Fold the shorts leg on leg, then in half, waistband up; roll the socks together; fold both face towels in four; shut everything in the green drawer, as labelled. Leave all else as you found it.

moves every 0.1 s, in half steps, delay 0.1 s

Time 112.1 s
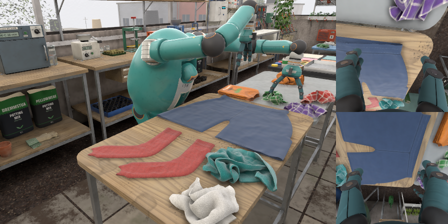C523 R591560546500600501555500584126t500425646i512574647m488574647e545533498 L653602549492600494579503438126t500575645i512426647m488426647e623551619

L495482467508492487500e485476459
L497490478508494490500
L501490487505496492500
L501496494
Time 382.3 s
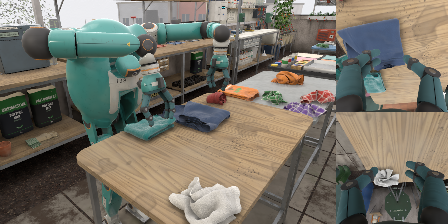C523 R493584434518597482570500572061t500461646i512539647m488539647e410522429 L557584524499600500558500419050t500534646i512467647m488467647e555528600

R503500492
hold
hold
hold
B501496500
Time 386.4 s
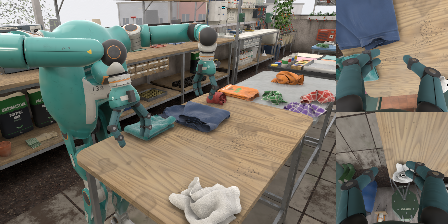C523 R475584403518597482570500571061t500461646i512539647m488539647e391522400 L538584495499600500558500419050t500534646i512467647m488467647e536528570

B500496500
B500497500
B501497500
hold
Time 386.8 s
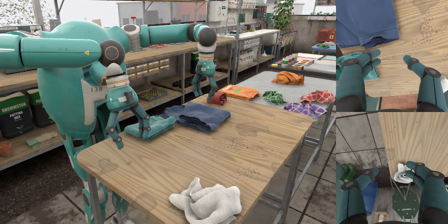C523 R474584401518597482570500572061t500461646i512539647m488539647e390522399 L537584494500600500558500419050t500534646i512467647m488467647e535528569

hold
hold
hold
hold
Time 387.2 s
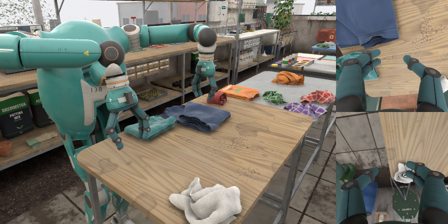C523 R474584401518597482570500571061t500461646i512539647m488539647e390522398 L537584493499600500558500419050t500534646i512467647m488467647e535528569

hold
hold
hold
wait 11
R501500499500496500500i500499500m500499500 L499500496
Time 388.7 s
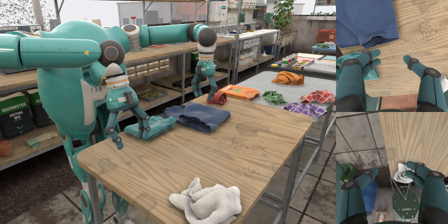C523 R474584401518597482570500571061t500461646i512539647m488539647e390522398 L537584493499600500558500419050t500534646i512467647m488467647e535528569

R501498499500492500500 L497498489
R500498497500490500500 L497498486499502501500
R501498496499490499500t500501500 L497498486
R501500496497490500500 L496500484
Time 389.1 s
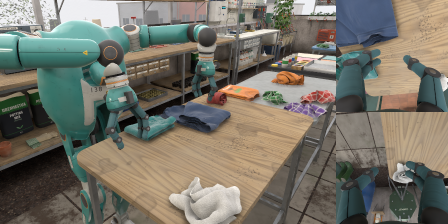C523 R474584400520597483565500576060t500461646i512538647m488538647e389523398 L536584491499600499557500418050t500534646i512467647m488467647e535528566

R503498497499488501500 L495498483497500500500
R503498497500486500500i500499500m500499500 L495498480
R501498496499484499500t500501500 L495498477497502500500t500499500i500501500m500501500
R501498493497482500500 L495498474499502501500
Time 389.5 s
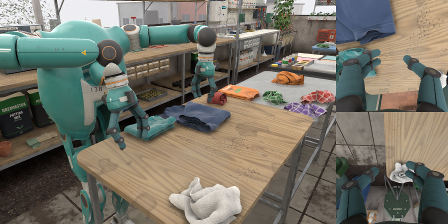C523 R474583400521596484557501582059t500462646i512538647m488538647e389523398 L535583486499600498557499418050t500534646i512467647m488467647e535529563

R503496494497480500500 L493496473497502503500
R503496494499478499500i500499500m500499500 L493496470496502501500
R504496493499476499500t500501500 L490496467496502501500
R503496492497474500500t500505499i500497499m500497499 L491496465496502501500
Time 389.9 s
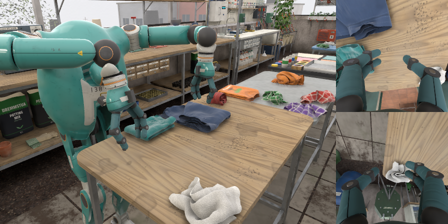C523 R475583398524596486542502591058t500462646i512537647m488537647e387523398 L533582480497600495556498417049t500533646i512468647m488468647e535529558

R503496492497472500500t500502500i500498500m500498500 L491496462496504501500
R506496492497470500500t500504499i500496499m500496499 L491496459
R506496492497468500500t500501500i500499500m500499500 L489496455496502501500t500499500i500501500m500501500
R506496492497468500500t500499500i500499500 L488496453494502503500
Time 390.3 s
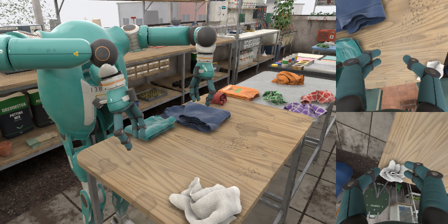C523 R476582397527596490520504598051t500466645i512534646m488534646e387524397 L531582471496600493554496416049t500533646i512468647m488468647e535530550

R506494489497468500500t500500501 L488494453494504503500t500498500
R506494489497466500500i500499500m500499500 L488494453496504501500t500499500
R504496490497464500500t500501500m500499500e500496500 L489494452496504501500
R504496490497464500500i500499500 L488496450494504503500
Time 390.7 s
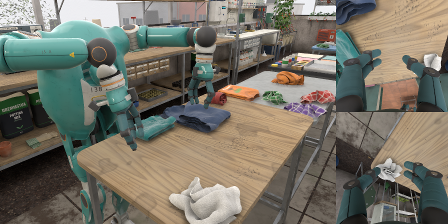C523 R477581394529596496495506600051t500466646i512534646m488534646e386524397 L528580460494599490552494415047t500532646i512468647m488468647e533531541

R506494489496464499500i500500501 L486494452494502503500i500501500m500501500
R507494490496464499500t500504499i500497500m500497500 L486494452496502501500
R506494492497466500500t500501500i500498500m500498500 L488496453494504500500
R506494492497468500500t500504499i500497499m500497499 L489496455494504500500
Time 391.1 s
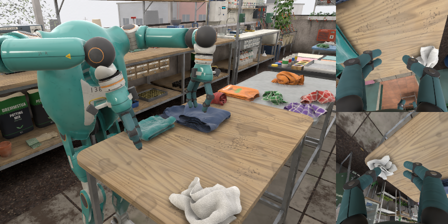C523 R479579392530595501469509595047t500468645i512532647m488532646e387525397 L525579449492599486550492414046t500532646i512469647m488469647e530531532

R504496490497468500500t500499500i500499500m500500501 L489494457496502501500t500498500i500502500m500501500
R504496490497470500500t500500501m500499500 L489496457494502503500t500499500i500501500
R506496492497472500500t500500501m500500501 L489496460
R506496494497472500500t500504500i500497500m500497500 L492496463496502501500
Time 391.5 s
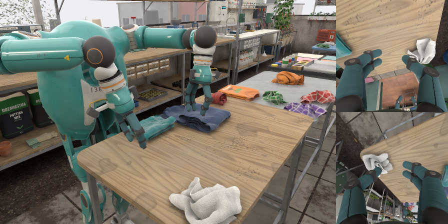C523 R480578390529595506448510585046t500468646i512531647m488531647e390526398 L523578440490598483548490413044t500531646i512470647m488470647e527531525

R504496493497474500500t500501500i500499500m500499500 L492496466496504501500m500501500
R503496492497478500500i500499500m500499500 L492498469
R503496494499480499500 L492496472497502500500
R504496496499482499500 L493496476
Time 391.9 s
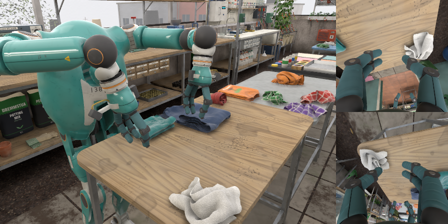C523 R481577389528595510433512574043t500470646i512530647m488530647e392526398 L521577433489598481546488412044t500531646i512470647m488470647e523531518

R503498494497484500500 L495498477497500503500
R503498494497486500500 L495500480497502503500
R503498497500488500500i500499500m500499500 L496498482497502500500t500499500i500501500
R503498497500488500500 L495496483
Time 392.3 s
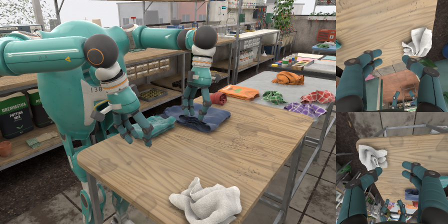C523 R481577388527596512426513566043t500470646i512530647m488530647e394527399 L520577428488597480546487412044t500531646i512470647m488471647e521530515

R501498496499488499500 L497498486
R501498499499490499500 L497500486499500501500
R501498499499492501500e506492503 L497500489
L499498493
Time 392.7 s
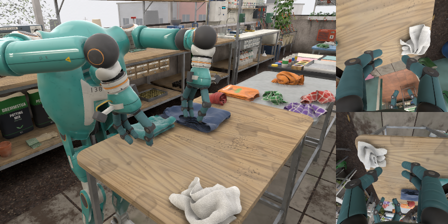C523 R482577388526596513421513559043t500470646i512529647m488529647e395526399 L519577425487597479546487412043t500530646i512471647m488471647e519530512

R501500499500498500500
hold
hold
R500502500 L500504500
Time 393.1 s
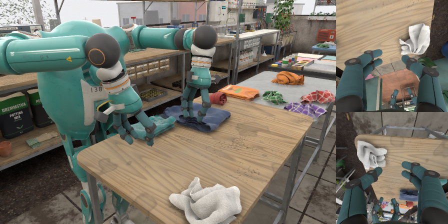C523 R482577387526596513420513559043t500470646i512529647m488529647e395526399 L519576425487597479546487412043t500530646i512471647m488471647e518530512

R500520500501500501500e503532492 L500520500501502501500e511514500
R500544500503500503500e506572480 L500544500503502503500e527534499
R500564500504500504500e505598470 L501562499503500503500e541554499
R500556497e502596470 L503554497e544558502
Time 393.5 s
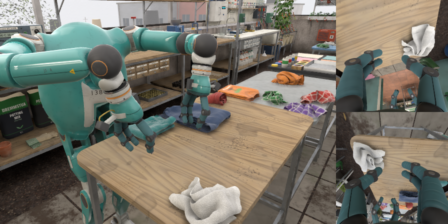C523 R482586388524596516420510559043t500470646i512529647m488529647e396540396 L519586425485597481545489412043t500530646i512471647m488471647e523537511

R499544499e499586476 L500544500e538554502
R500534500e500572480 L499534501e531546500
R500532500499500499500e503566483 L500532500e527546499
R500532500e502566484 L500532500e523548497
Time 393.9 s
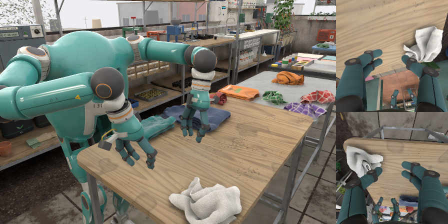C523 R482596387524596515420511559043t500470646i512529647m488529647e397557391 L519596425486597480546489412043t500530646i512471647m488471647e530549511

R500530500499500499500e504564487 L500528500499500499500e520546497
R500528500e504562490 L499526499e517544497
R500520500499500499500e507558490 L500520500499500499500e514542497
R500508500499500499500e509544494 L500508500499500499500e510528499
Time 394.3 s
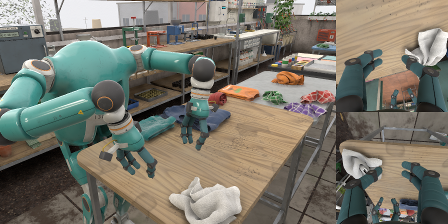C523 R482602387525596514420512559043t500470646i512529647m488529647e398571389 L519602425487597479545487412043t500530646i512471647m488471647e534559511

R500498500499500499500e506520500 L500496500499500499500
hold
hold
R500506500
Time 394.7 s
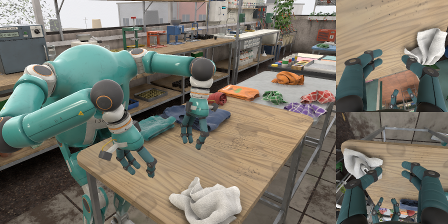C523 R482601387526596513420514559043t500470646i512529647m488529647e398573389 L519601425488597478545486412043t500530646i512471647m488471647e535560511

hold
R501504501 L500502497500498500500m500501500
R506506500 L501504496499496501500
R508506500499502501500 L501506493497492506500t500499500i500501500
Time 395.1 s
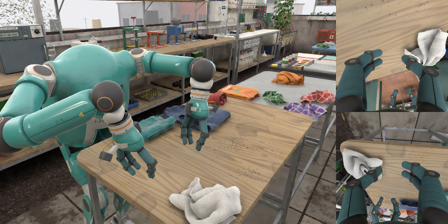C523 R482602387526596513420513559043t500470646i512529647m488529647e399573389 L519601425487597478547486413042t500530646i512471647m488471647e535560511

R513506502 L503508492497490508500
R517508500499502504500 L502510490497486508500m500501500
R520510500499502504500 L502512487496484510500
R524512502497502503500i500501500 L503514483494480511500t500499500i500502500m500502500
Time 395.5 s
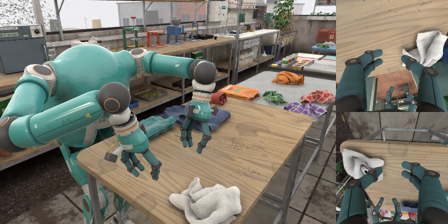C523 R486603387524596512421512560043t500470646i512529647m488529647e403573390 L519603422483595474556487418041t500529646i512472647m488472647e535562511

R527516502496504504500 L503514480493478513500
R530514502497504506500t500499500m500501500 L504516479491474514500t500497499i500502499m500502499
R531516500497504506500 L504518479493472515500t500498500i500501500m500501500
R531516500496504504500 L504516479493474515500i500502500m500502500
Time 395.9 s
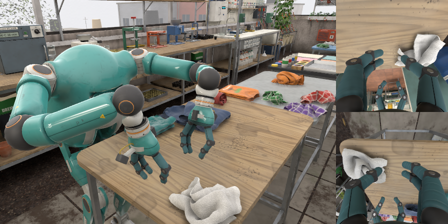C523 R492606388521597509422511562044t500469646i512530647m488530647e410573392 L520606417479591466572490431037t500527645i512474647m488474646e535566512

R530516502496504504500 L503516477493474515500t500495499i500504499m500504499
R528514503499504504500 L503516480491476514500t500498500i500501500m500501500
R527512502499504504500 L503514483493478513500t500499500
R523512500497502503500t500499500i500501500m500501500 L503512486494482511500i500500501m500500501
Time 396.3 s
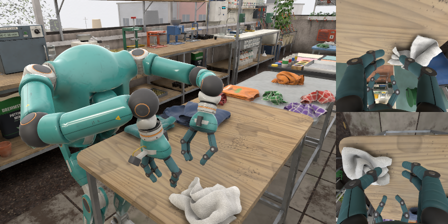C523 R498610388517598507424509564044t500469646i512530647m488530647e417572395 L520609413476587457584496445032t500525645i512476646m488475646e535570513

R517510500497502503500 L500510486496484510500
R513508502 L500508489497488506500
R511506500 L501506493497490506500
R508504500 L501504496
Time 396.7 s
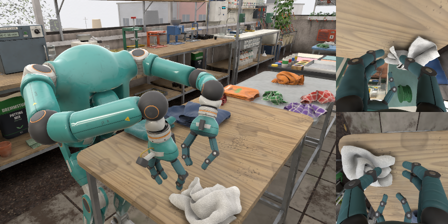C523 R501611388516599505424509564046t500468646i512531647m488531647e421572397 L521611410476584452589500454032t500525645i512476647m488476647e535573513

R504502501499500501500 L500502497499498501500
R500500500
L500502500
hold
hold
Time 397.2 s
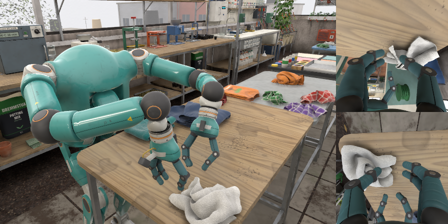C523 R502611388515599505424509564046t500468646i512531647m488531647e422572397 L521611410475584451589500455032t500525645i512476647m488476647e535573513

R500504500 L499504499
R503510500 L497508494
R503518500 L497512491
R503524500 L497516489
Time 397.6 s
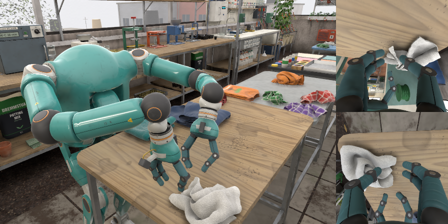C523 R502613388516599505424509564046t500468646i512531647m488531647e422573398 L520613409475584451589500455032t500525645i512476647m488476647e534574512

R503528500 L496520487
R504532501 L493522484
R504534501 L493524484
R504534501 L495524483
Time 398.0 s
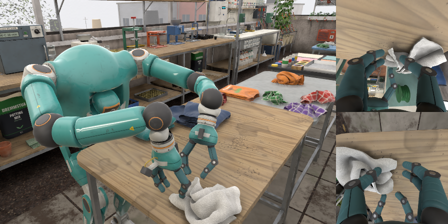C523 R503620388515599505424509564046t500468646i512531647m488531647e422576398 L519617405475584451589500455032t500525645i512476647m488476647e532576509

R504530501 L493522484
R504524501 L494518489
R503518500 L497514491
R501514499t500501500m500499500 L500508494i500502499m500501499
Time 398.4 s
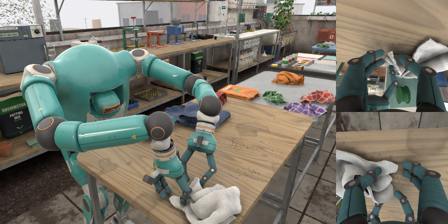C523 R504625388516599505424509564046t500468646i512531646m488531647e423578399 L518621403475584451589500455032t500525645i512476647m488476647e530577506

R503512497t500505499i500496500m500496499 L499504496t500496499i500504499m500504499
Rt500510498i500492499m500492498 Lt500497500m500503500
R504510496t500517495i500486498m500487497 Lt500496499i500504499m500503499
R506510494500500497500t500518495i500484497m500486497 Lt500490497i500508498m500508498
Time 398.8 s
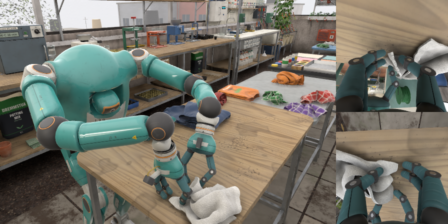C523 R504625388515599505424509564031t500477644i512526645m488524645e423578400 L518622402475584451589500455026t500522645i512479646m488479646e529578506

Rt500517495i500484497m500486497 Lt500499500i500501500m500501500
R503504497499500499500t500507499i500492499m500493499 Lt500494498i500505499m500505499
R503502497499500499500t500501502i500497501m500497501 Lt500501502i500500501m500500501
R504502499499500499500t500498502m500499501 Lt500498500i500502500m500502500
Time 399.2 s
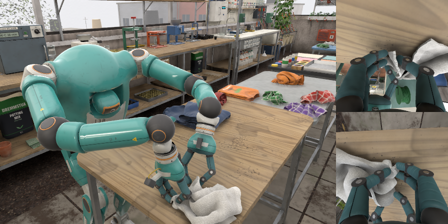C523 R505626387517599504424510564009t500489641i512514644m488514644e423578400 L518622402475584451589500455016t500516644i512484645m488483645e529577506

R504502496499502499500t500497502i500501501m500501501 Lt500491497i500507498m500508498
R504504496499502499500t500493504i500505503m500504502 Lt500480491i500515494m500516494
R504504496499500499500t500491504m500505502 Lt500479490i500517493m500517493
R506504497497500497500t500495504i500502503m500501502 Lt500485493i500513495m500513495
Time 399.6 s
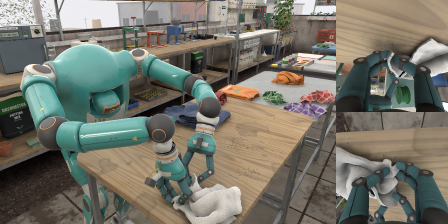C523 R506626386518598503425512565016t500484644i512516645m488517646e423578400 L518622402475584451589500455000t500506640i512492643m488491643e529577506

R506506497t500503499i500499500m500497499 Lt500487494i500512496
R504508496499500496500t500512496i500493498m500490497 Lm500512496
R504508496499500496500t500520491i500485495m500484494 Lt500486493i500512495m500513495
R503506497497500497500t500520491i500485495m500484494 Li500512495m500514495
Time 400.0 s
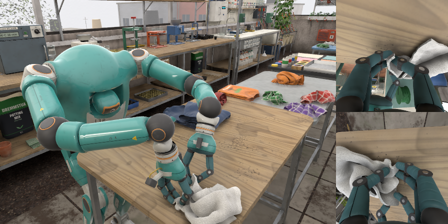C523 R507626386520598501425515565003t500491642i512512644m488511644e423579400 L518622402475584451589500455000t500506641i512493644m488492644e529578506

R504504499496500496500t500517491i500486495m500486494 Lt500485492m500514494
R503504497497502494500m500486494 Li500513494
R503504497499502496500t500517491i500487495 Lm500514494
R503506497497500497500 Lt500484492
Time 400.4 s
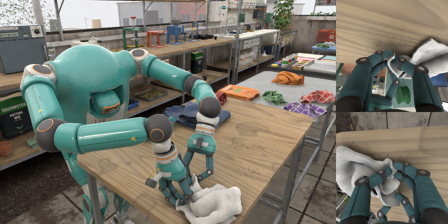C523 R507626385523597499426518565001t500492642i512510644m488510644e422579399 L518622402475584451589500455000t500506641i512494644m488492644e529577506

Ri500487495
R500506497500500500500 Li500513494m500515493
Lt500484491i500514494
hold
hold
Lm500516493
Li500514493
hold
Lt500483491
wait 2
R499498499 L503494503503496500500
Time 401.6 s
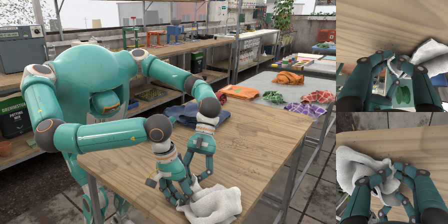C523 R508626385524597498426519565001t500492642i512510644m488510644e421580399 L518622402475584451589500455000t500505642i512494645m488492645e529577506

R497490500 L506486509504494499500i500515493m500517492
R496482501t500518490i500486494m500485494 L507480513504494499500
R494474506501502501500t500516492i500488495m500487495 L507478516504492499500
R493468507t500510495i500492497m500492497 L507472518506492497500t500483490
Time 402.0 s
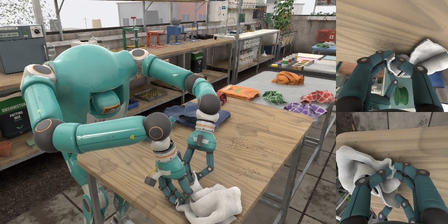C523 R507623385523597498426519565000t500492643i512510644m488509644e421578398 L519619404478585453591501459000t500505642i512494645m488492645e531575508

R493464507t500506498i500496499m500496499 L507468521506490497500
R491458508501502501500m500495499 L508462526509488497500
R490452510 L508458528510486496500
R487446513501502501500t500507497i500494498 L511452531510484496500
